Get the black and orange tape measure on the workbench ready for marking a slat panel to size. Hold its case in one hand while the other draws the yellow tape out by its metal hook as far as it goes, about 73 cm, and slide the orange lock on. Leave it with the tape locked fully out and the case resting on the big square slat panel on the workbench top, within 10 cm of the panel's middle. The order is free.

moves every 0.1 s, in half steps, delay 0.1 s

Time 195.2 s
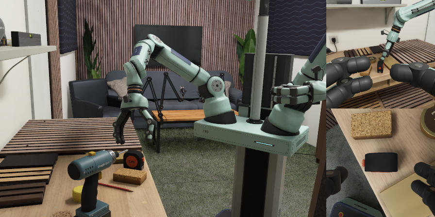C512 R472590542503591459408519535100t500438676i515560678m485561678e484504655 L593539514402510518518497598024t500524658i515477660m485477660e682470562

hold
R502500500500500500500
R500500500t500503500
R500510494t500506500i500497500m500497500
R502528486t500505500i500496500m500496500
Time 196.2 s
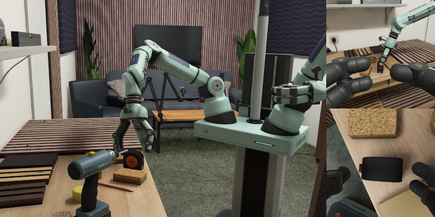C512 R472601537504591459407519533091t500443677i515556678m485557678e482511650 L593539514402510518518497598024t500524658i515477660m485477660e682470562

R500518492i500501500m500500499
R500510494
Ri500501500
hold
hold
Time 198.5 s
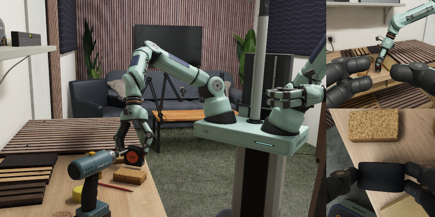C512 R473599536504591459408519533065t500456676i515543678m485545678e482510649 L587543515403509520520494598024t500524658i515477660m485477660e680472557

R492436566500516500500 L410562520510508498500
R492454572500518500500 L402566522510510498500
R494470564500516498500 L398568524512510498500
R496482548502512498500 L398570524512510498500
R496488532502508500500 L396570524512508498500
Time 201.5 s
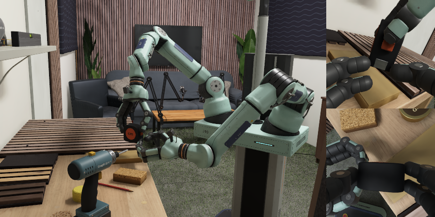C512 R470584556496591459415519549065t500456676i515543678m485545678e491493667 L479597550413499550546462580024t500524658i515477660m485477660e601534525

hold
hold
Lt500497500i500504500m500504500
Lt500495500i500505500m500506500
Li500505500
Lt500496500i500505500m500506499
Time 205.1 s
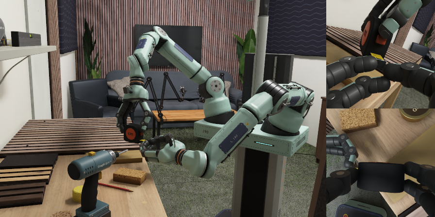C512 R470584556496591459415519549065t500456676i515543678m485545678e491492667 L486597546432499574568461562000t500515662i515486660m485502656e597544526

R498498504 L504498500
R494498508 L508498500
R490498514 L514500498
R484498518 L520500498t500480483i500516494
R480498524 L526500498
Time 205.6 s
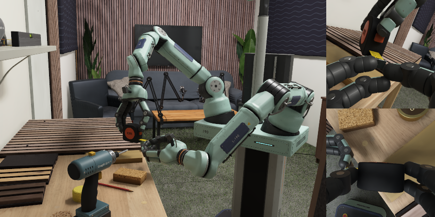C512 R469584558496591459415519549065t500456676i515543678m485545678e491492668 L488597546432499574568462562000t500515662i515486660m485502656e598543525

R474498530 L530498498
R468498536500500500500 L534498500t500489493i500512494m500506498
R464498538 L538498500t500492495i500509495m500505500
R460500542 L544498498t500494497i500507496m500504501
R458498546 L550498496t500496498i500505497m500502502
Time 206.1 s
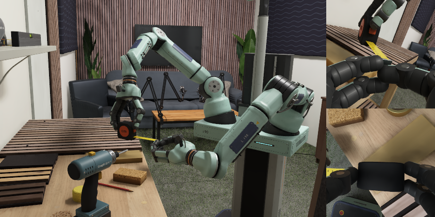C512 R462584566498591459414520548065t500456676i515543678m485545678e490493675 L496597545432499574568462562000t500507657i515494660m485500656e603539522

R454500550e492514542 L552500496t500497499i500503497m500501502
R452502554e488520546 L554504496t500499500i500502498m500500503
R448506556 L556506496m500500502
R448506558e490520546 L560508496
R446508560e488528550 L562510494
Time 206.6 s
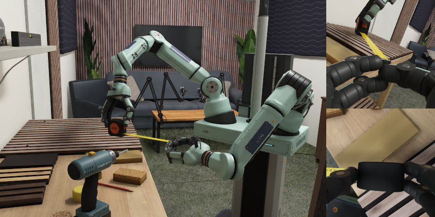C512 R449585580497591459414519548065t500456676i515543678m485545678e487497685 L510598545432499574568462562000t500509659i515493661m485500658e613535518

R444510564500502502500 L562512496t500497498
R444512564 L564512496
R446512562e492532544 L564512494
R446514564e486544546 L566516494498502500500
R442516566e490538542 L564516494
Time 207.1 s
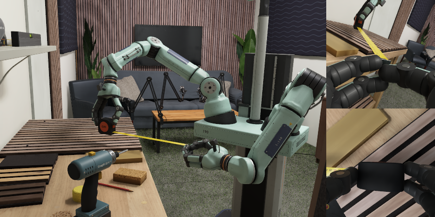C512 R435588596497591458414519548065t500456676i515543678m485545678e485505697 L527602543432499574568462562000t500509659i515493662m485500658e623532514

R442514564e494528534 L564516496
R446514562e496526528 L564516494
R448516560e494532528 L562516494
R448516558e490548532 L560518494
R450514556498502502500e490544528 L558518494
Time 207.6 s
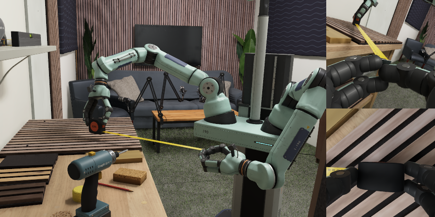C512 R421592613497591458415519548065t500456676i515543678m485545678e482515707 L543606542432500574568462562000t500509659i515493662m485500658e634531511

R452516554 L556518494
R454514552500500502500 L554516496
R458514550 L552516496
R460512544e492532510 L546514494e522506496
R464510540e490542512 L542514494
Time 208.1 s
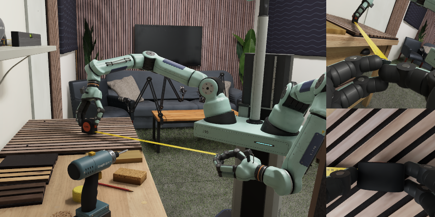C512 R409597627497590458414519548065t500456676i515542678m485545678e480524712 L557610541433500574568462562000t500509659i515493662m485500658e643533509

R468510536 L536512496
R472510532 L534512496
R478506526 L528510496500500502500
R482504520 L522508496
R486502516 L516506498
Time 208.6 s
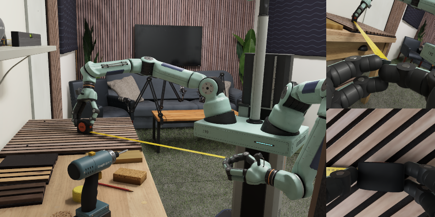C512 R401599635496590457414519548065t500456676i515542678m485545678e478532714 L566613541433499574569463562000t500509659i515493662m485500658e648534508

R490502510 L512504496
hold
R498498502
Li500505496
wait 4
Lt500498499i500504497m500499502
Lt500499499
Lt500499498m500498501
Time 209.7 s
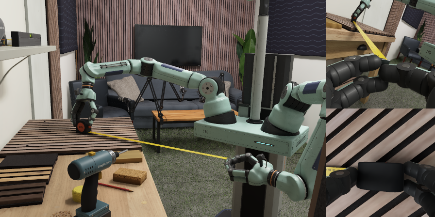C512 R400600637496590458415519548065t500456676i515542678m485544678e478533714 L567614541433499574569463562000t500509660i515491663m485499658e649535508

Lm500498501
Lt500499498
Rt500530492i500477494m500477495
Rt500524495i500482496m500482497
Rt500517497i500486497m500487498 Lt500499499m500498502
R500502500502500504500t500514498i500490498m500490499 L504500496
R502504498504500510500t500512498i500491498m500492499 Lt500500499m500497502
R504510500508500514500t500511498i500492498 L506500494
R502516500510500516500t500511499m500493499
R502520502512500518500t500512499
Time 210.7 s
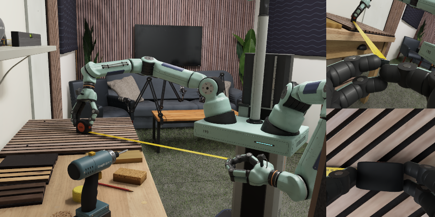C512 R400600636492591459414515549067t500454676i515542678m485544678e479532715 L568614540433499574569463562000t500510659i515491663m485498658e650535507

R502526502514500520500t500513499i500491498m500492499 L502500496
R500528502514500520500i500490498m500491499
R500532502514500520500t500513499
R498534504512500518500t500513499m500490498 Li500505495m500495501
R498534504512500516500i500488498m500489498
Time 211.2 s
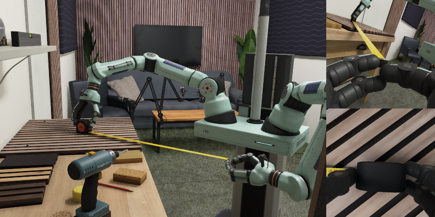C512 R401601636481592465413500550066t500455675i515544678m485544678e481527717 L569614541433499574569463562000t500510659i515489664m485497659e650535507

Rt500514500i500486498m500488498 Lt500498499i500507495m500498500
R496534506t500515500m500487498 Lt500496498i500509494m500502499
Rt500516499i500484497m500486497 Lm500503498
Lt500496498i500509493m500503498
Lt500498499
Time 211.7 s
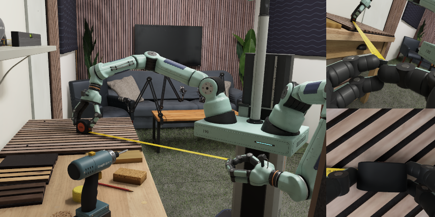C512 R401601636478591466413497550066t500456674i515545679m485545678e482525717 L569614541433499574569463562000t500507657i515489664m485494659e650535507

Lt500501500i500506495m500501500
Lt500502501i500505496m500500501
Lt500501501
R496536506512498512500 Lt500499500i500507495m500501500
R496540506512498516500 Lt500493496i500511492m500506497
R496542506514500516500 L498500494t500494496m500505497
R494544506514500516500t500517500i500482497m500484498 Lt500497499i500509494m500503499
Rt500517499m500483497 Lt500501501i500506495m500501500
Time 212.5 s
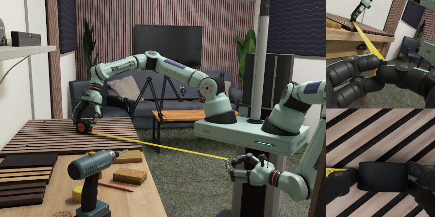C512 R402601635476591467413495550066t500457673i515546679m485546678e483524718 L569614541433499574569463562000t500505656i515490664m485495659e650535507

Rt500517499i500480496 Lt500503502i500504496m500499501
R492544508m500482497 Lt500503501m500499500
hold
Lt500498499i500507494m500502499
Lt500492495i500513491m500507496
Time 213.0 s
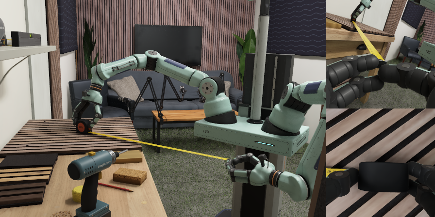C512 R402601635475591467414495550066t500458673i515547679m485547679e483524718 L569614541433499574569463562000t500509658i515488664m485494660e650535507

Lt500491494i500514490m500508495
Lt500497498i500510493m500503498
Lt500501501i500506495m500501500
R492542508t500508500i500490499m500491499 Lt500505503i500502497m500497502
R494534506512498510500t500499500i500499500m500499500 Lt500515505i500490501m500484506
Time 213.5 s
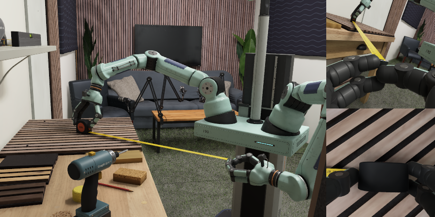C512 R402601635475591467414495550066t500458673i515547679m485547679e483524718 L569614541433499574569463562000t500506657i515489664m485495659e650535507

R496524504508500508500i500501500m500501500 L498500494t500528509i500477504m500470509
R498512502504500506500i500501500m500501500 L496500496t500528508i500479505m500471508
R500502500502500502500t500500501i500501500m500501500 Lt500520504i500480503m500479504
R502498498500500500500t500499501i500502500m500501500 Lm500490501
R502494500t500495501i500505500m500505500 L496500502
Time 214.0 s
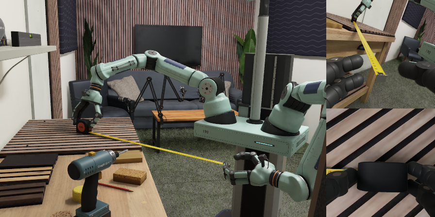C512 R401601635476591467414496550071t500455673i515548679m485548679e483524718 L569614540433499574569463562053t500538667i515464669m485462669e650535508

R502490500t500488503i500508500m500508500
R502484498t500484503i500510499m500510499
R502480496i500509499m500509499
R502474498t500494501i500505500m500505500 Lt500501500
R502468500i500502500m500502500 L500500500t500502501
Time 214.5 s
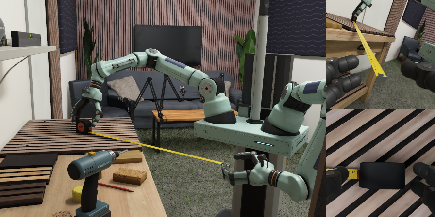C512 R402597636475591467414495550098t500439676i515559678m485559678e484521718 L568613540433499574569463562058t500541667i515460669m485460669e650535508

R504464500 L498500500
R508460500
R510460502 L502500496
R512462502 L510498490
R510466502 L520494480
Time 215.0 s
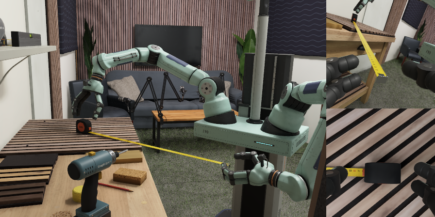C512 R403587636475591467414494550100t500438676i515560678m485560678e487516718 L568613540433499574569463562060t500542668i515460669m485460669e650535507

R508474502 L528492470
R506480502 L534490464
R506484500 L536488460
R504490500 L532490466
L524492474
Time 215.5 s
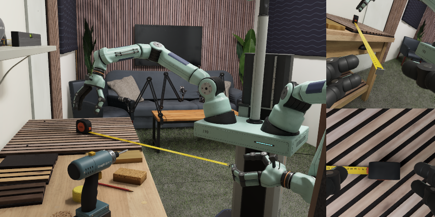C512 R405581636475591467414494550100t500438676i515560678m485560678e489511718 L576611531433499574569463562060t500542668i515460669m485460669e656534508

L514496486
L504498494
R500500498
hold
R500500500
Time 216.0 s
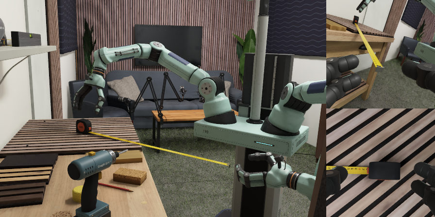C512 R405581636475591467414495550100t500438676i515560678m485560678e489511718 L579610528433499574569463562060t500542668i515460669m485460669e658533508

hold
hold
hold
hold
hold
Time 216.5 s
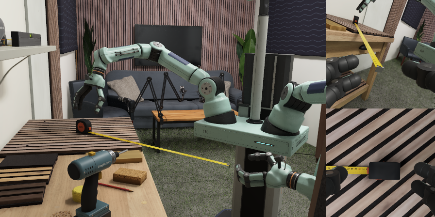C512 R405581636475591467414495550100t500438676i515560678m485560678e489511718 L579610528433499574569463562060t500542668i515460669m485460669e658534508

hold
hold
hold
hold
hold
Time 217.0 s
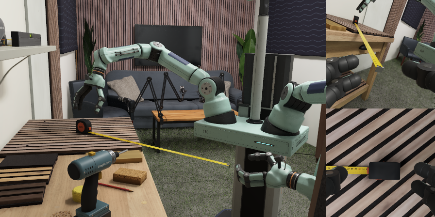C512 R405581636475591467414495550100t500438676i515560678m485560678e489511718 L579610528433499574569463562060t500542668i515460669m485460669e658534508

done
